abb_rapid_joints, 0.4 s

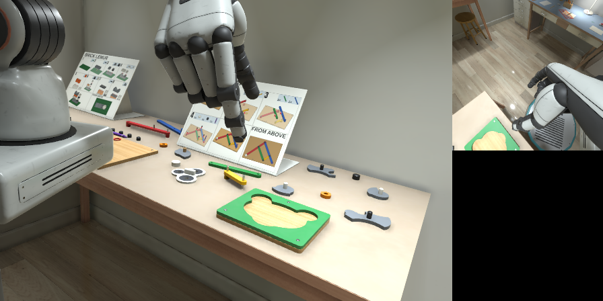R joints 86 -23 141 -45 57 106, 22 -396 288, 28 -38 -88, -96 -1 -30, 74, tips 22 0 177, 22 128 178, 9 62 106, -14 57 94, -30 55 85. Torso joints 556. Base. Camera -452 -453 369, 94 15 -30, 19 -98 9
MoveAbsJ [85.7,-22.8,140.6,-45.2,57.1,106.3], vmax, fine, tool0;
g_MoveTo 73.6;
Set_thumb [21.5,-0.1,177.2];
Set_index [21.6,127.6,178.2];
Set_middle [9.1,61.8,105.5];
Set_ring [-13.8,57.3,94.2];
Set_little [-30.1,55.0,84.7];
Set_torso [556.2];
Set_base [0.0,0.0,0.0];

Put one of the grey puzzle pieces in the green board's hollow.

MoveAbsJ [76.0,-11.7,131.6,-47.0,54.8,105.9], vmax, fine, tool0;
g_MoveTo 53.2;
Set_thumb [21.4,11.3,176.3];
Set_index [21.6,107.7,169.2];
Set_middle [9.2,61.8,105.4];
Set_ring [-13.9,56.8,94.6];
Set_little [-29.8,55.0,84.5];
Set_base [-0.1,0.0,0.0];
